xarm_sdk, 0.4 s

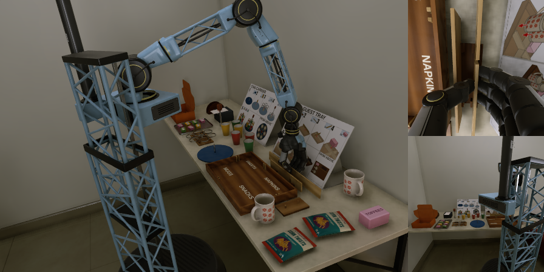R 519 -434 53, 0 1 -100, 90 -44 -1, 0, tips 0 -12 175, 30 10 177, 0 11 177, -30 11 177. Base. Camera -603 -1088 822, 62 68 -40, 70 -71 -12
arm.set_servo_cartesian([519.5, -434.4, 53.3, -179.5, -0.5, 64.2])
arm.set_gripper_position(0)
arm.move_thumb(0.0, -12.5, 174.9)
arm.move_index(30.3, 10.4, 177.3)
arm.move_middle(0.0, 10.6, 177.5)
arm.move_ring(-30.3, 10.7, 177.5)
base.move(0.0, 0.0, 0.0)

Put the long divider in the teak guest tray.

arm.set_servo_cartesian([517.7, -432.7, 76.2, -179.5, -0.5, 64.1])
arm.move_thumb(0.0, 14.8, 159.4)
arm.move_index(30.3, -3.3, 171.1)
arm.move_middle(0.0, -4.4, 171.6)
arm.move_ring(-30.3, -4.8, 170.6)
